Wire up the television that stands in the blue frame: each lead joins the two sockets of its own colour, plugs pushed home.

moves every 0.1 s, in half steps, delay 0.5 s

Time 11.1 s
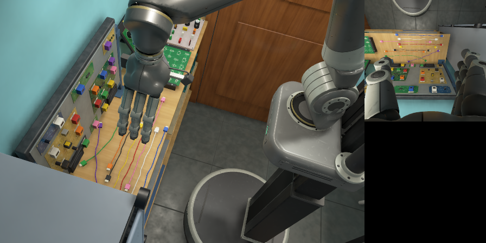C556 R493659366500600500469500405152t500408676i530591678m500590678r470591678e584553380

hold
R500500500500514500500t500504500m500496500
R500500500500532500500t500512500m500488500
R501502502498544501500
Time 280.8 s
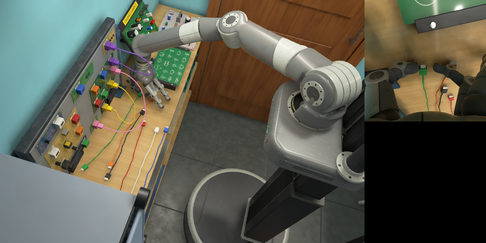C556 R482786478501599489587493452031t500474657i530624657m500528661r470625657e563668461

Ri500492506m500486495r500492506
Rt500494503i500506495m500509506r500506495
Rt500492504i500508494m500511507
Rt500490504i500508494m500513507
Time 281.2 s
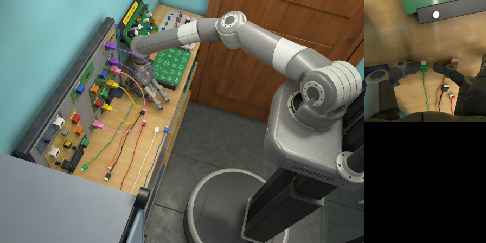C556 R481786475501599489588494453029t500475657i530624658m500527660r470624657e562667460

Rt500490504m500510504
Rt500491504
hold
R502508499t500493504
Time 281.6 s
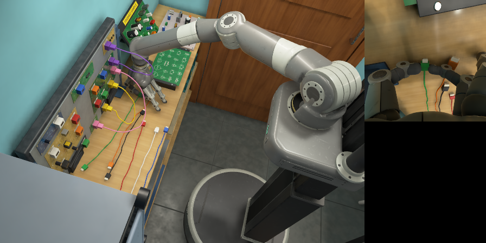C556 R480786474501599489588494453014t500480655i530617663m500517656r470617663e561668460

hold
Rm500504502
R501510497m500503502
R502510493
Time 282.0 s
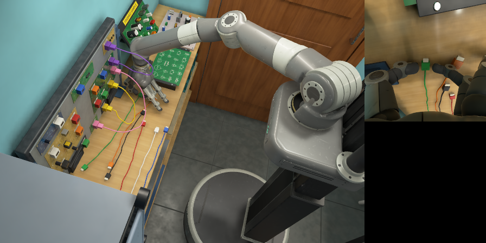C556 R480786474500599489588495453028t500474657i530625657m500526660r470625657e562667460

R503512490500498500500m500502502
R503516490t500496504
Rt500497504m500501501
Rt500498504
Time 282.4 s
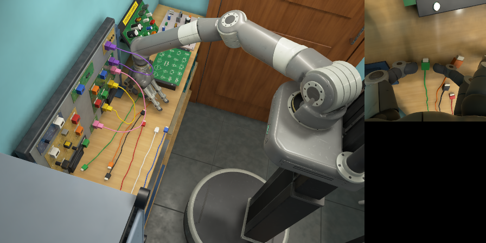C556 R480786474500599490588495453032t500472657i530625657m500527661r470625657e562667461

Rm500500501
Rt500498504
hold
R502514493t500499503m500499500
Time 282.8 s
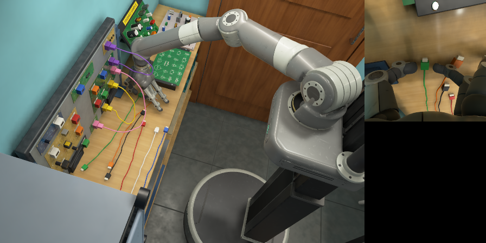C556 R480786474499600491588496453032t500471658i530625657m500527661r470625657e563666461

R502510493m500498500
R502506493499500498500t500499503
R502504493501500497500t500499503m500498500
R502506493m500499499
R502510493t500500502
R502514495
R502518495
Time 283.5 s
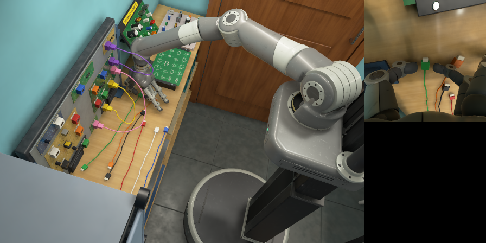C556 R480786474499600491588496453031t500472658i530625657m500526661r470625657e563666461

Rt500500502
Rt500499502
hold
R504516494
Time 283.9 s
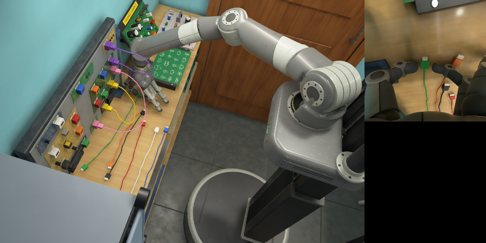C556 R480786473500600492588497453029t500472659i530625657m500525661r470625657e562665461

hold
R504510492
R505502490
R502500489
R502504493
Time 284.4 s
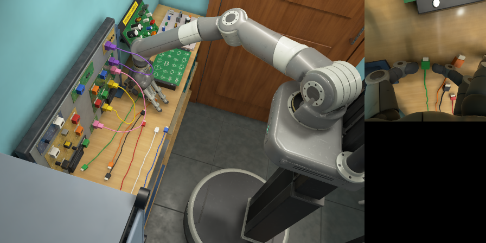C556 R480786474499600492588497453028t500474657i530625657m500524660r470625657e562665461

R501508496
R501516497
R501518497
hold
hold
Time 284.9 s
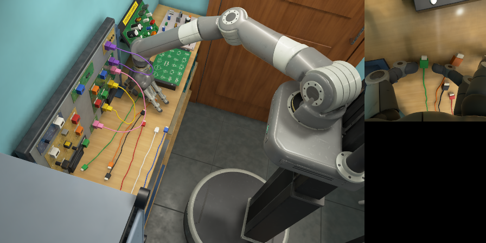C556 R480786473499600492588497453028t500473658i530625657m500524660r470625657e563665461

R506514498
R506514500t500497503
R505510502
R505506502t500497504
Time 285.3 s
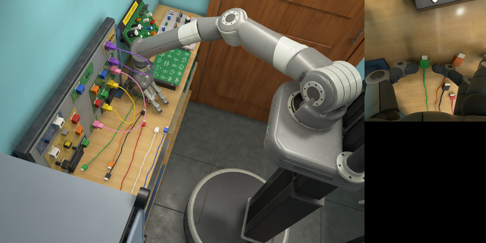C556 R480786473499600492588497453027t500474657i530625657m500525660r470625657e562665461

R507498502499500496500
R508488504
R508478505t500498502
R510470505t500500499
R510472505t500502497
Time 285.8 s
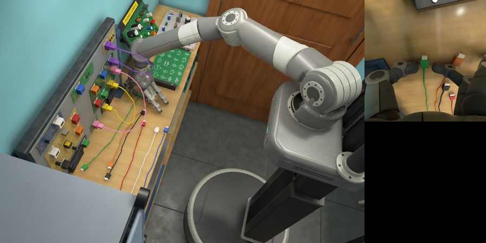C556 R480786473499600492588497453027t500474657i530625657m500525660r470625657e562665461

R508478504
R505488502
hold
hold
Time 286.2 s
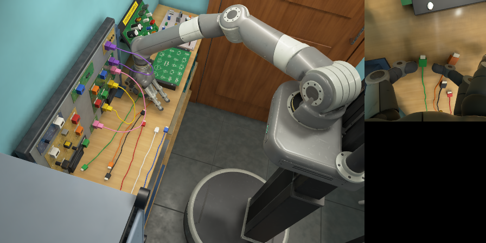C556 R481783473500600491588496453030t500471661i530625657m500525660r470625657e563663462

hold
hold
hold
R498500501
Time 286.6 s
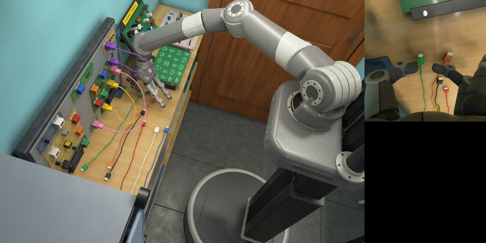C556 R483779474501600491588495453028t500473658i530625657m500525660r470625657e566659465

hold
hold
R499498498
hold
R500500500
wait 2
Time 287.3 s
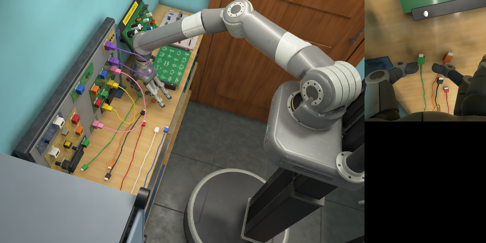C556 R483779474501600491588495453028t500473658i530625657m500525660r470625657e565659464

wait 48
R495508498t500501499m500498499
R489518493t500505497i500497502m500491496r500497502
R488524491t500502499i500499500m500496499r500499500
R489526493t500507498i500497502m500490496r500496503
R494526496t500499502i500503498m500504503r500502498
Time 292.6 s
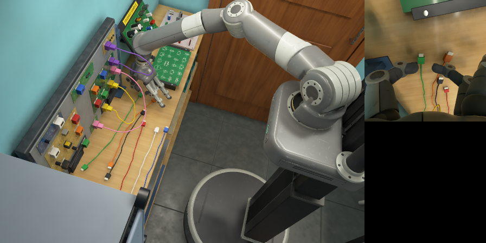C556 R483779474501600491588495453028t500473658i530625657m500525660r470625657e565659464

R497522499
R500518500r500503498
R500514500m500503501
R502514499t500497501
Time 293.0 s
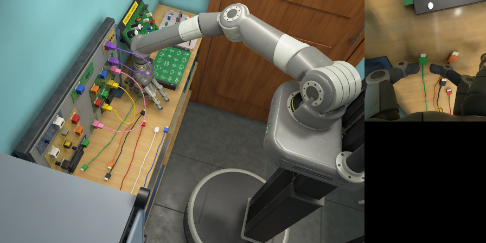C556 R481783473501600491588495453020t500476656i530622659m500519658r470622659e563662462

Rt500496503
Rt500495503m500502501
Rt500495504m500502502
Rt500501504m500498502
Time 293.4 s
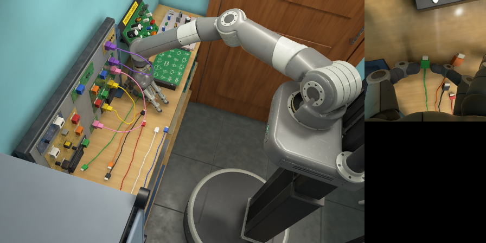C556 R480786473500600491588496453021t500478656i530625657m500522660r470625656e561665460

Rt500502503m500497502
Rt500503502m500496501
Rm500496501
Rt500502502m500496501
Rt500498501m500499500
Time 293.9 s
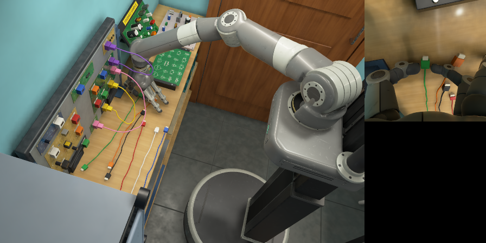C556 R480787473500600492588496453021t500477655i530625657m500522659r470625657e561666460

Rt500499500i500498502m500497499r500498502
Rt500501499i500494506m500495497r500494505
Rt500502500i500492507m500494498r500491508
R504506499t500503500i500492506r500492507
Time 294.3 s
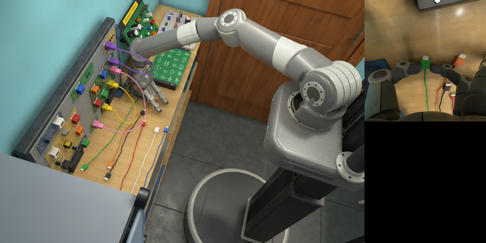C556 R479786473500600492588496453016t500480657i530625657m500519660r470625657e561665460

R506502498t500503501i500492506r500492506
R506494500i500492506r500492506
R507484502t500504500i500492506m500495498r500494504
R508474504i500492505m500494498r500497502
R508470505t500505499i500492505
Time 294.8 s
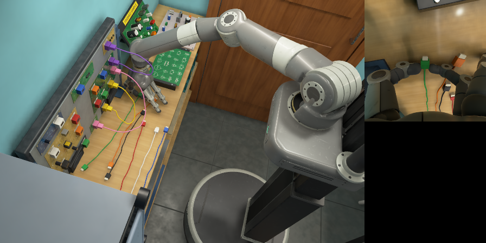C556 R479787473500600492588496453014t500479655i530620661m500517658r470620661e561666460

R508472505i500492505m500493497e516486513
R508478505i500492505
R505488502
hold
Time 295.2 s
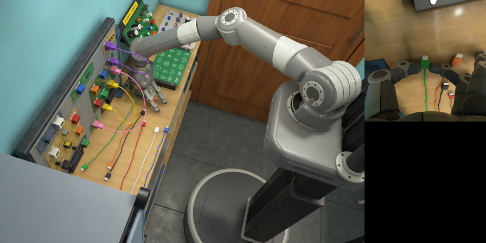C556 R480785473501600491588495453014t500480657i530613667m500517659r470609670e562664461

hold
hold
R503474501502498499500
R503446503506496498500
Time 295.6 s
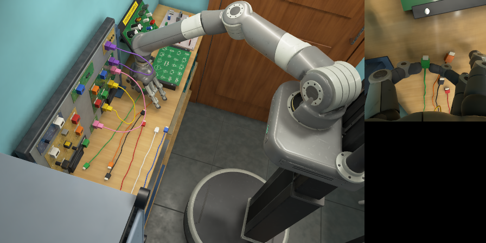C556 R482780474501600491588495453013t500481657i530605672m500517660r470605672e565660464

R506424504510494498500
R508412504510494498500
R507404506511494496500
R508402505511492496500e507424502
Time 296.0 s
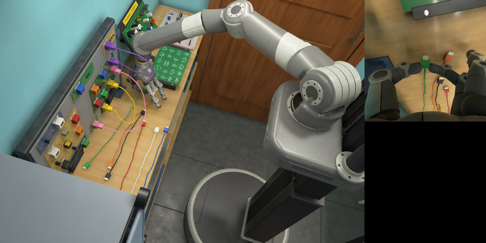C556 R483778474501600491588495453013t500481657i530600674m500517660r470605672e566659465

R506400504513490495500e512424498
R506400504515490495500e505426492
R504402501515490495500
R504404501515490495500
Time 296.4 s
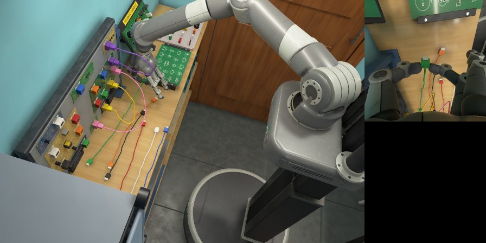C556 R484760475502600499590498457013t500481657i530600674m500517660r470605672e568645467

R503402501517490494500
R503404501518488491500e499432473
R502406499518486491500e501438474
R501406497519486493500e504436471
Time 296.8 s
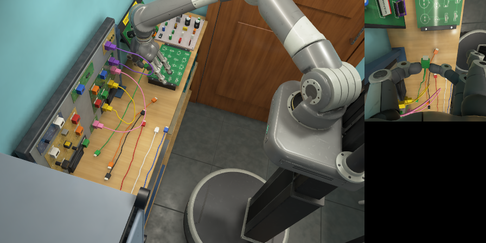C556 R485741476504600509593500463013t500481657i530600674m500517660r470605672e571627467

R503406497519486495500e508436469
R505408496521484494500e512438468
R505408496522480496500e516438469
R508412493520478497500e525440470
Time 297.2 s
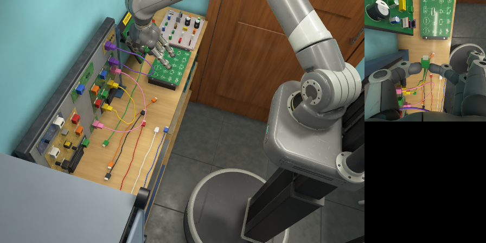C556 R486719477507597523596500471013t500481657i530600674m500517660r470605672e571610462

R517420489520476497500e534440471
R526428484521474499500e545442471
R536444476519474499500e554442472
R546460468517476500500e555446471
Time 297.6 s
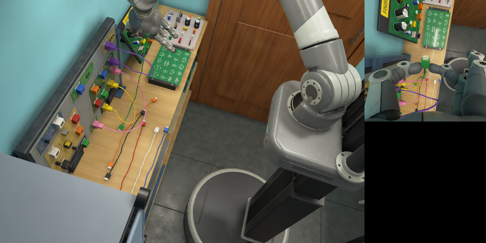C556 R487695477506591540599500485013t500481657i530600674m500517660r470605672e573596455

R551476464513478502500e556452473
R552488466511482500500e552460474
R550494469509486501500e546466475
R544498469506488500500e540472475
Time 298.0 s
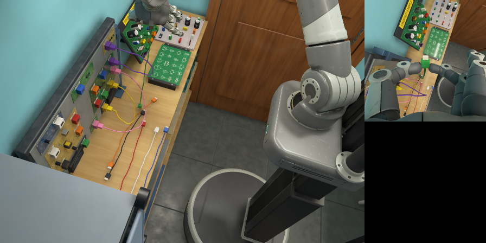C556 R491677474497584555600500504013t500481657i530600674m500517660r470605672e582582449

R537500474504490501500e531478480
R527500481504492501500e522484485
R514500491
hold
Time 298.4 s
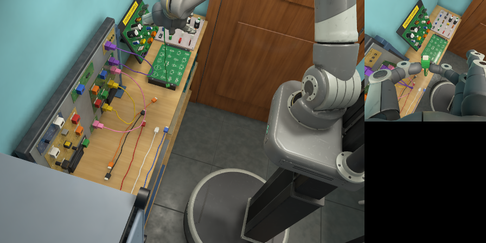C556 R501673467488578561598500519013t500481657i530600674m500517660r470605672e594571442

hold
R500500500
hold
hold
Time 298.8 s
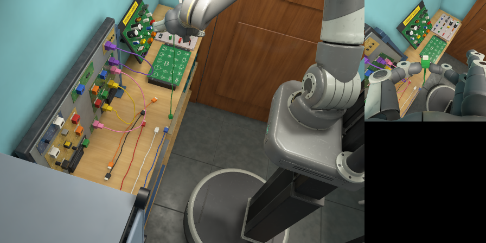C556 R510672461481575564596500528013t500481657i530600674m500517660r470605672e602566438

hold
hold
Rt500505498i500499500m500493498
hold
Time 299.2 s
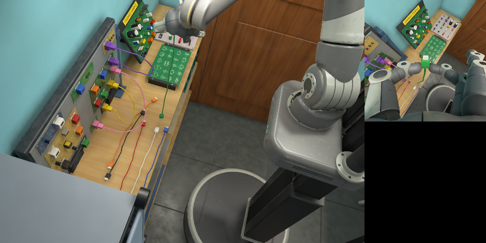C556 R510672461482575564596500528013t500481657i530600674m500517660r470605672e602566437

hold
Ri500497501
hold
hold
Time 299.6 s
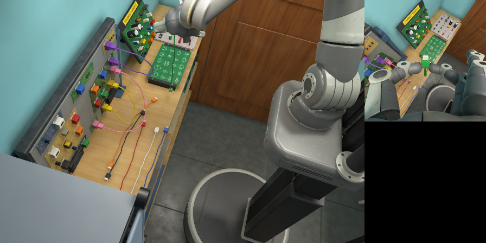C556 R510672461482575564596500528013t500481657i530600674m500517660r470605672e602566437

Ri500498501m500492496
hold
hold
hold
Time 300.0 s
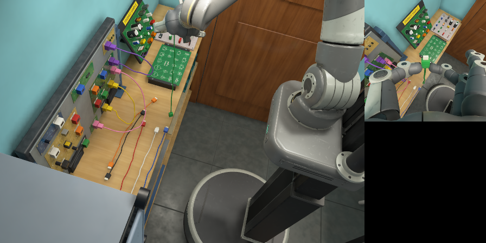C556 R510672461482575564596500528013t500481657i530598675m500518661r470605672e602566437

hold
hold
hold
R499500503514498503500
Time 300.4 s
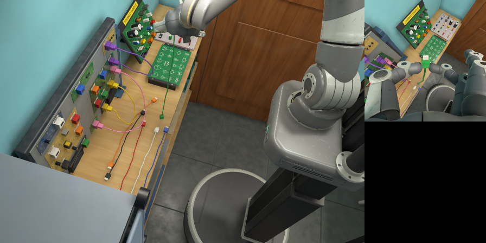C556 R510672461482575564596500528013t500481657i530595676m500517661r470605672e602566437

R495502504531496508500
R491504499541494513500e445506490
R488504496544494516500e429522503
R485510488544492516500e411530501
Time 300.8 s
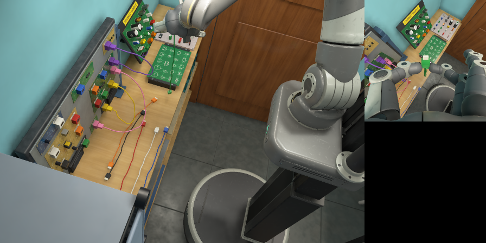C556 R510672461482575564596500528013t500481657i530595676m500517661r470605672e602566437

R483518476539492513500e398538495
R479524461535492513500e390546489
R477536442525488510500e389552481
R475548431517486506500e393556475
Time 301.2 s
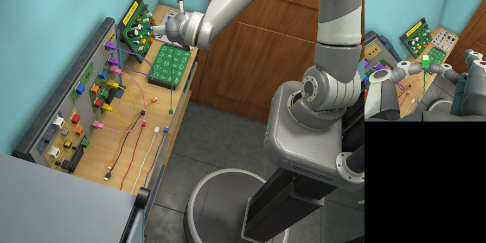C556 R508672462475556579595500531013t500481657i530595676m500517661r470605672e595565435

R476552423510486505500e404556469
R475554420505486502500e414554463
R477554419503484501500e421554459
R475552420503484501500e428552456
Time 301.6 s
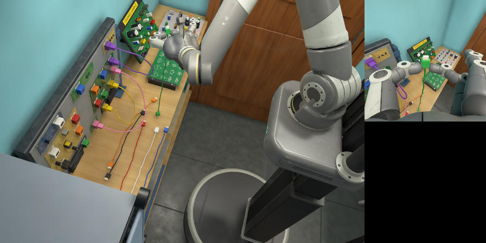C556 R505675457466532588593500536013t500481657i530595676m500517661r470605672e574574434

R469548422502482499500e438550459
R462540425499480496500e457542471
R452526432498476494500e478532499
R444514446497472491500e500524528
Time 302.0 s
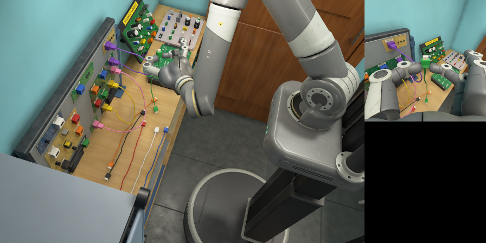C556 R499686441455523586588500547013t500481657i530595676m500517661r470605672e552586427

R439508461495470487500e518512549
R432508472498470488500e520516554
R427518480500472494500
R422532490503476503500
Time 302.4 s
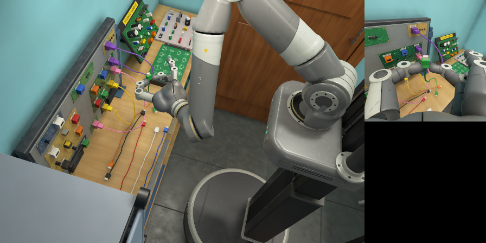C556 R491697423443522579581499559013t500481657i530595676m500517661r470605672e538597418

R424550502507486514500e469578507
R428562513509496524500e456606497
R434562522508500529500e459608487
R441550524507502525500e472592487
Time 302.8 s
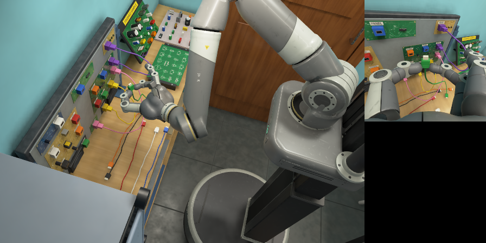C556 R475700412429528564565493576013t500481657i530595676m500517661r470605672e539602425

R454530521505502515500
R468514516503500508500
R483504511
R495500504
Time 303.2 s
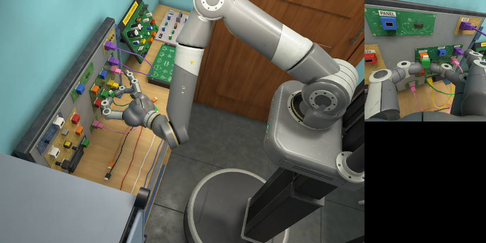C556 R458712412421515560560497580013t500481657i530595676m500517661r470605672e532618427

R501498502500500500500
hold
hold
hold
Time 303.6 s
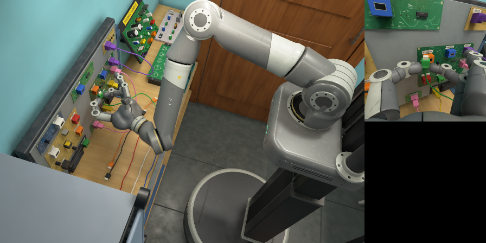C556 R449718416421504561561500579013t500481657i530595676m500517661r470605672e528633424

hold
hold
hold
hold
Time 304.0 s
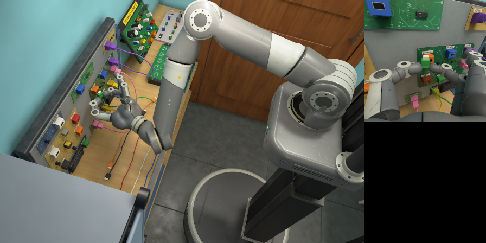C556 R449718416421504561561500579013t500481657i530595676m500517661r470605672e528633424

hold
hold
hold
hold
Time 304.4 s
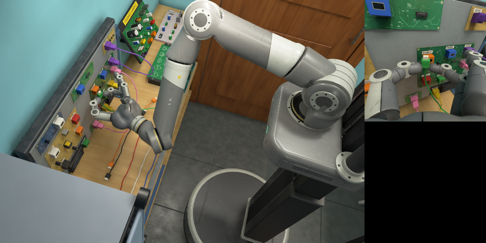C556 R449718416421504561561500579013t500481657i530595676m500517661r470605672e528633424

R491500505499500498500
R483500511497500497500t500503498m500493496
R483500511t500502499m500494497
R484500510i500501499m500495497r500503498
